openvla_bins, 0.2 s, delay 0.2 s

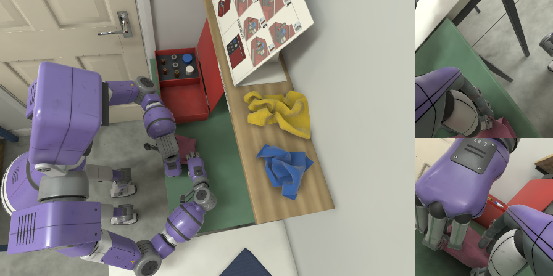R -79 111 1108, -24 -8 97, -10 -99 -11, 32, tips 15 23 124, 21 70 125, 4 70 125, -12 71 121. L -153 115 1101, -2 -7 100, -11 -99 -8, 0, tips 15 -42 124, 23 -52 125, 6 -51 126, -13 -47 122. Base. Camera 1113, 11 -35 -93

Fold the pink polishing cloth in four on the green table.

132 133 120 128 128 128 133 128 119 128 128 137 128 128 137 128 128 137 128 128 128 128 128 128 128 0 128 128 128 128 128 128 128 128 128 128 128 128 128 128 128
